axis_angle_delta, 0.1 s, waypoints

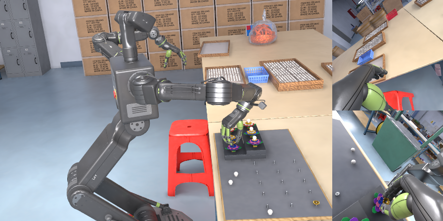R 383 -278 77, 0 0 -100, -99 -17 0, 12, tips 15 33 125, 21 60 126, 3 61 126, -12 54 122, -27 56 109. L 314 456 254, 0 0 -100, -100 0 0, 96, tips 15 12 123, 21 -106 124, 4 -106 125, -13 -107 122, -28 -104 102. Base. Camera -154 -1725 815, 17 92 -35, 97 -21 -9

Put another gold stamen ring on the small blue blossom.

right position: 0.0 -0.1 -0.6; rotation: -0.11 0.09 0.99 0.3; gripper: 0.0; thumb: 0.1 0.3 -0.1; index: 0.1 -0.2 0.0; middle: 0.0 -0.2 -0.1; ring: 0.0 0.0 0.0; little: 0.0 0.1 0.0
left position: 0.0 0.0 0.0
base: 0.0 0.0 0.0
